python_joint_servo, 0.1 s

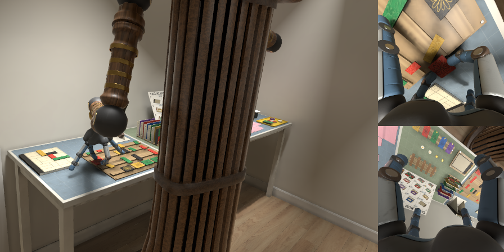R joints 78 77 -90 123 79 -97 -45, 535 -402 1246, 0 0 -100, 0 100 0, 195, tips 0 -110 179, 109 0 179, 0 109 179, -109 0 179. L joints -35 -29 25 115 14 -87 27, 346 264 841, 1 -5 -100, -97 -24 0, 44, tips 0 33 163, 137 0 165, 0 -31 163, -137 0 165. Torso joints 609. Base. Camera -937 681 1470, 77 -56 -29, -56 -82 11
right.servo_j([1.363, 1.349, -1.572, 2.150, 1.384, -1.690, -0.794])
right.gripper.move(0.195)
right.move_thumb(0.000, -0.110, 0.179)
right.move_index(0.109, 0.000, 0.179)
right.move_middle(0.000, 0.109, 0.179)
right.move_ring(-0.109, 0.000, 0.179)
left.servo_j([-0.616, -0.512, 0.433, 2.008, 0.251, -1.514, 0.465])
left.gripper.move(0.044)
left.move_thumb(0.000, 0.033, 0.163)
left.move_index(0.137, 0.000, 0.165)
left.move_middle(0.000, -0.031, 0.163)
left.move_ring(-0.137, 0.000, 0.165)
torso.move(0.609)
base.move(0.000, 0.000, 0.000)

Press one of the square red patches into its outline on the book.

right.servo_j([1.365, 1.348, -1.573, 2.152, 1.383, -1.690, -0.795])
left.servo_j([-0.642, -0.393, 0.582, 1.921, 0.245, -1.575, 0.341])
left.gripper.move(0.041)
left.move_thumb(0.000, 0.032, 0.163)
left.move_index(0.141, 0.000, 0.162)
left.move_middle(0.000, -0.028, 0.161)
left.move_ring(-0.138, 0.000, 0.164)
torso.move(0.610)
